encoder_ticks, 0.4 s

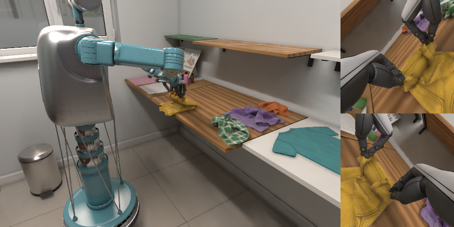R joints 89 29 -111 98 24 -46 83, 566 -64 883, 20 8 -98, 90 37 21, 0, tips 14 40 124, 22 50 126, 4 42 122. L joints 80 32 -98 99 25 -50 72, 565 70 883, 19 -7 -98, -91 36 -21, 0, tips 12 -41 125, 22 -48 125, 3 -52 126. Torso joints 313. Base. Camera -99 -1116 1328, 44 80 -41, 87 -50 -2
3064,2383,789,3168,2326,1530,2988,0,14,40,124,22,50,126,4,42,122,2956,2418,934,3176,2331,1482,2865,0,12,-41,125,22,-48,125,3,-52,126,313,0,0,2048

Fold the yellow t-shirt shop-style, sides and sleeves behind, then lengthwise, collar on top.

2946,2432,830,3225,2068,1494,3097,0,20,77,103,18,23,111,5,37,118,2840,2454,965,3232,2076,1484,2976,0,21,-82,102,17,-23,110,5,-38,118,313,0,0,2048
